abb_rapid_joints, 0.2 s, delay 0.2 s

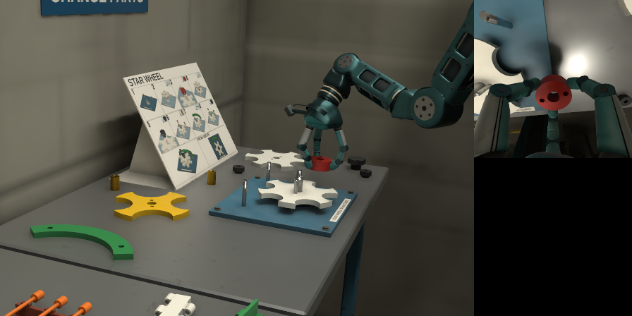R joints 14 19 89 40 -100 106, 494 -34 75, 0 0 -100, -35 -94 0, 50, tips 0 -32 152, 29 17 151, -30 17 152. Torso joints 786. Base. Camera -240 1306 485, 57 -78 -26, -79 -61 5
MoveAbsJ [14.4,18.6,89.5,40.3,-100.0,106.1], vmax, fine, tool0;
g_MoveTo 50.2;
Set_thumb [0.0,-31.8,151.9];
Set_index [29.0,16.8,151.5];
Set_middle [-30.3,17.5,152.0];
Set_torso [786.3];
Set_base [0.0,0.0,0.0];

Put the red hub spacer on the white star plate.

MoveAbsJ [0.0,14.0,105.5,34.1,-96.1,129.8], vmax, fine, tool0;
g_MoveTo 35.2;
Set_thumb [0.0,1.7,134.8];
Set_index [-9.8,-5.2,126.7];
Set_middle [10.9,-6.0,125.5];
